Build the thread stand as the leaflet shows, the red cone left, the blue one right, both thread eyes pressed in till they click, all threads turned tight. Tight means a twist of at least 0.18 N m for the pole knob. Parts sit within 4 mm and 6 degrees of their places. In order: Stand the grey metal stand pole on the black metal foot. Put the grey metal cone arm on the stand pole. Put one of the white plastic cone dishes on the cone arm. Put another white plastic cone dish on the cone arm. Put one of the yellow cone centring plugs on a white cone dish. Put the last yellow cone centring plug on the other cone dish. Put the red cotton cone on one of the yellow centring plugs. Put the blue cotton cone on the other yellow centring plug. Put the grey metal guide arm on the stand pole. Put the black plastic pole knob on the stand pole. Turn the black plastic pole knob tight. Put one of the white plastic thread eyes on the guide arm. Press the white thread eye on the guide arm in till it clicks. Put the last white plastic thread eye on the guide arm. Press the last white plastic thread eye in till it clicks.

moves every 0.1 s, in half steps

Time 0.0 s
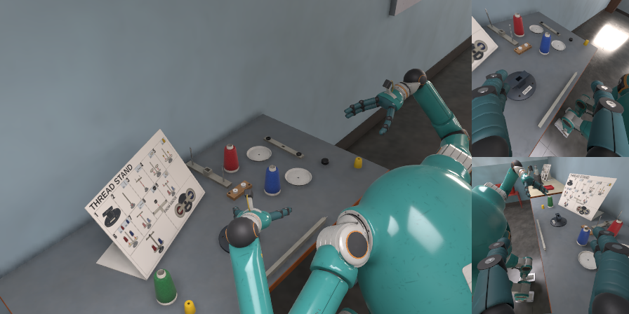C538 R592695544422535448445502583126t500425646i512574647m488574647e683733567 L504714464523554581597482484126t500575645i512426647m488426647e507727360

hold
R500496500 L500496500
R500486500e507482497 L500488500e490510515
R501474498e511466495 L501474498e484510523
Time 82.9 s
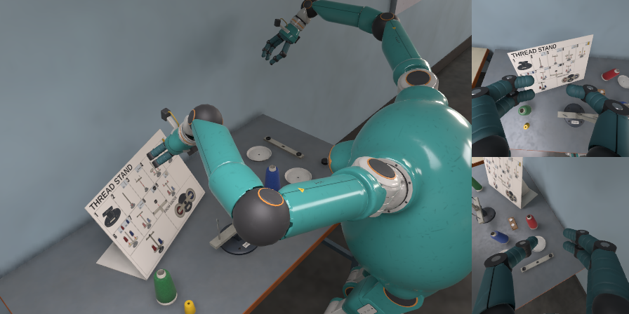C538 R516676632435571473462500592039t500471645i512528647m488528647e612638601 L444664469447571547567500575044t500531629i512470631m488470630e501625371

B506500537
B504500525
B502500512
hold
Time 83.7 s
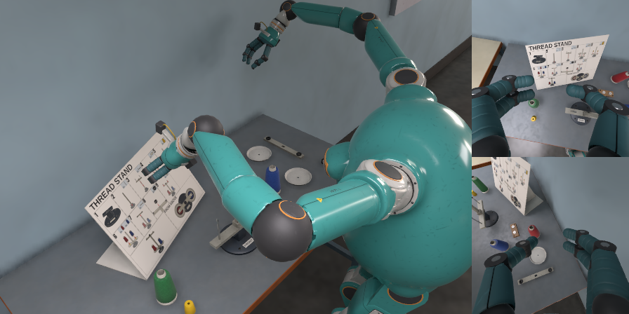C538 R501676626437571468455500589039t500471645i512528647m488528647e600638603 L442664458444571543560500580044t500531629i512470631m488470630e507625365

R501478498501496498500t500493500i500506500m500506500
R502458494502488497500t500485500i500515500m500515500
R504452473506470492500t500478500i500522500m500522500
R507466454509454487500t500474500i500527500m500527500
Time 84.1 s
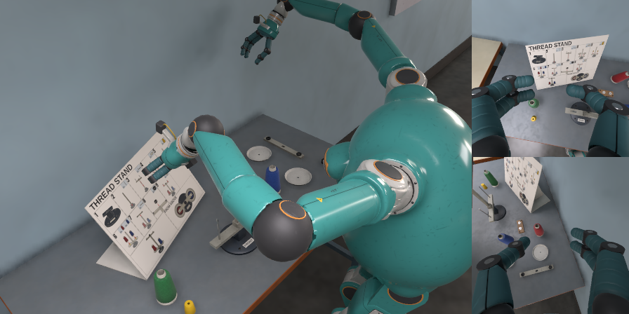C538 R502668622446574461441500581072t500455646i512544647m488544647e595636602 L442664458444571543560500580044t500531629i512470631m488470630e507625365

R508492442510446485500t500475500i500525500m500528500
R511520439512442486500t500481500i500520500
R509544448514442487500t500488500i500512499m500512499
R507560459517442490500t500493499i500506499e453508487
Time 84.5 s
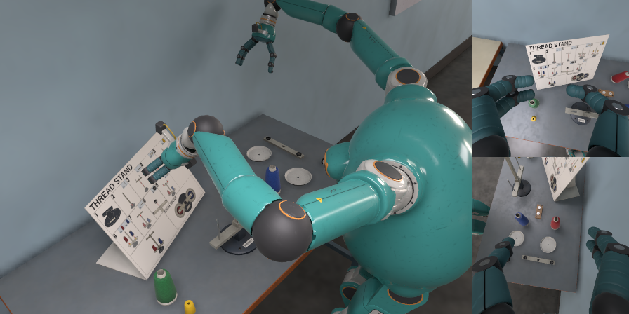C538 R505674611472583451413500550119t500432646i512567647m488568647e584636599 L442664458444571543560500580044t500531629i512470631m488470630e507625365

R503570468518442491500
R502572477517442493500t500499500
R500576486519442494500
R500574490519444496500
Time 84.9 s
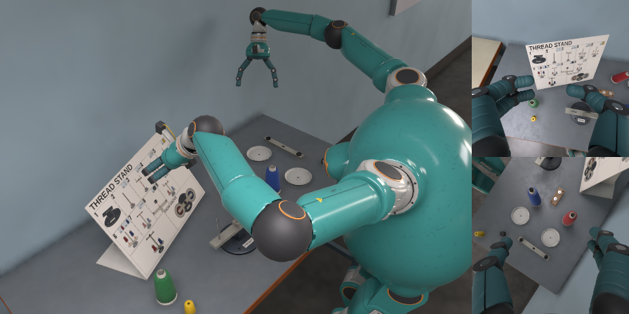C538 R506690606496590456400500508122t500430646i512568647m488569647e574640595 L442664458444571543560500580044t500531629i512470631m488470630e507625365

R500574490520444499500
R498576492519442501500
R498576492518442503500
R499576494518444505500e494514498
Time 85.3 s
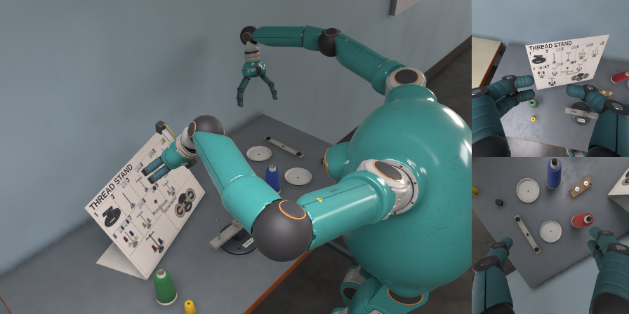C538 R506707605511595470406500466122t500430646i512568647m488569647e569646593 L442664458444571543560500580044t500531629i512470631m488470630e507625365

R499574497519444508500
R499572497518442510500
R501576496515442510500
R502576497514444512500
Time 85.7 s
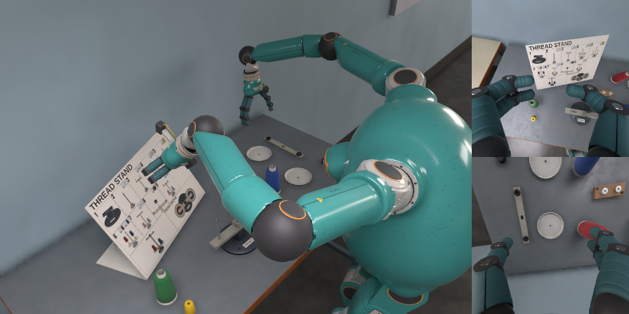C538 R506723604513598487429500429122t500430646i512568647m488569647e570650594 L442664458444571543560500580044t500531629i512470631m488470630e507625365

R501576498513444514500
R501578498511444515500e515520510
R501586498510450514500
R502588501507456515500
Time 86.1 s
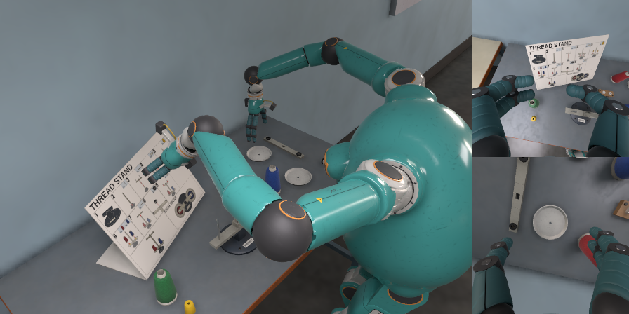C538 R506741604505600498462500408122t500430646i512568647m488569647e573655596 L442664458444571543560500580044t500531629i512470631m488470630e507625365

R500574500505464511500
R500552500504474508500
R499528497
hold
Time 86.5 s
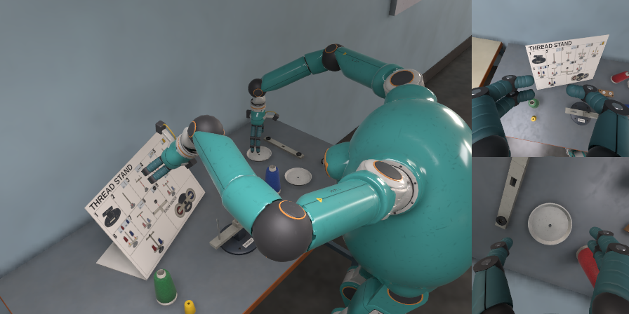C538 R506751604500600500477500403122t500430646i512568647m488569647e574661597 L442664458444571543560500580044t500531629i512470631m488470630e507625365

R500500500499500502500
hold
hold
hold
hold
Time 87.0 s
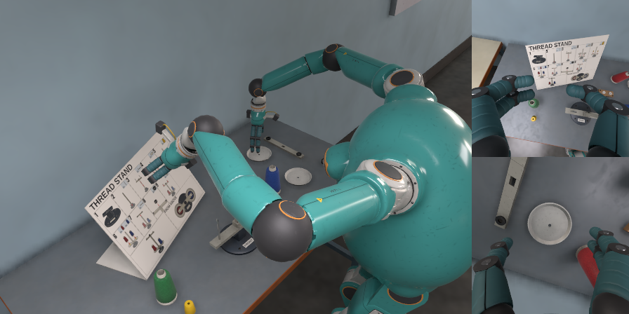C538 R506751604500600500477500403122t500430646i512568647m488569647e574661597 L442664458444571543560500580044t500531629i512470631m488470630e507625365

R502518501
R502538501
R502554501
R499558502e482530487
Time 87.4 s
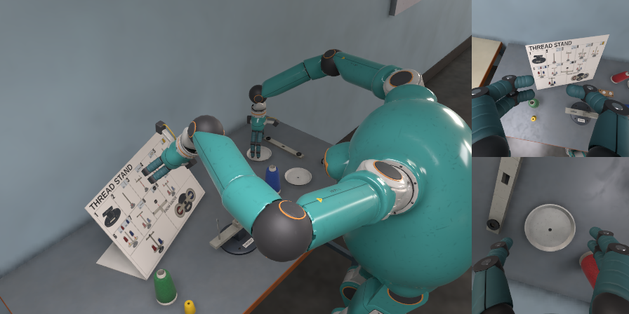C538 R506759604500600500477500403122t500430646i512568647m488569647e573666596 L442664458444571543560500580044t500531629i512470631m488470630e507625365

R502550501501500498500
R500532500
R500522500
R500516500
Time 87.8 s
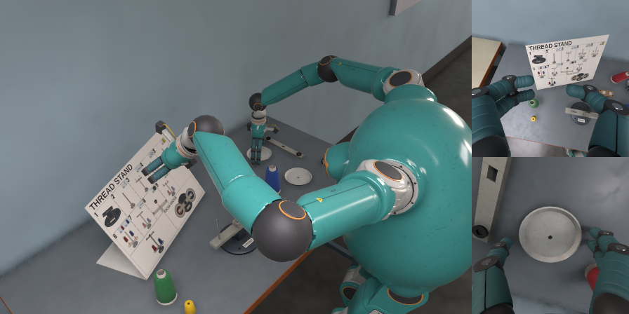C538 R506767604500600500477500403122t500430646i512568647m488569647e570670594 L442664458444571543560500580044t500531629i512470631m488470630e507625365

R500512500
R500512500
hold
hold
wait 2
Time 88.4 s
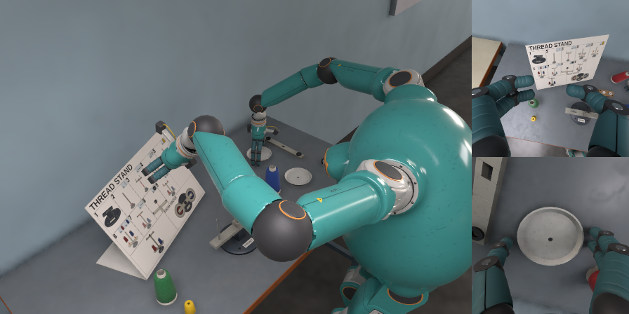C538 R506768604500600500477500403122t500430646i512569646m488569647e570672593 L442664458444571543560500580044t500531629i512470631m488470630e507625365

hold
R500506500
R500508500
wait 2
Rt500500499
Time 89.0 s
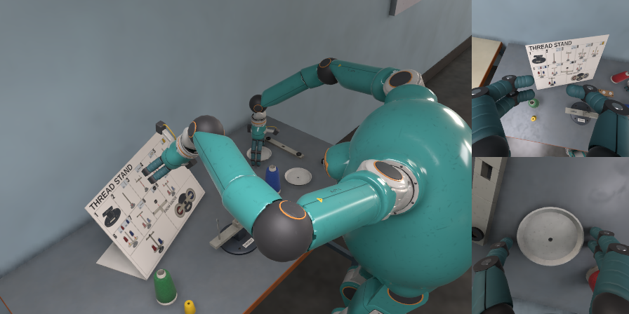C538 R506768604500600499477499403122t500430645i512569646m488569646e570672593 L442664458444571543560500580044t500531629i512470631m488470630e507625365

Rm500499500
Ri500500501
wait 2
Rt500510500i500491500m500491500
R501502498t500513501i500489500m500487500
R500502500i500488500m500487500
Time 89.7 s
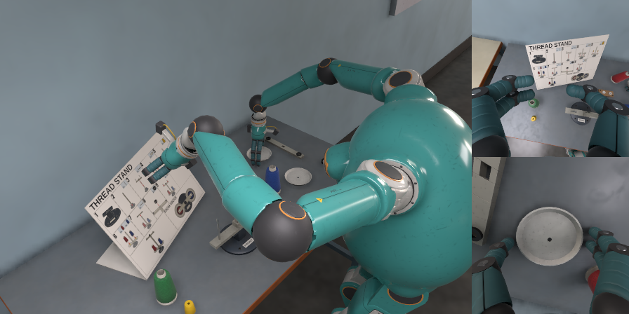C538 R506768604500600499477499403111t500435645i512565646m488563646e570672593 L442664458444571543560500580044t500531629i512470631m488470630e507625365

Rt500509500i500488500m500488500
Rt500506500i500489500m500494500
Rt500499501i500494501m500499501
Rt500493501i500493501m500499501
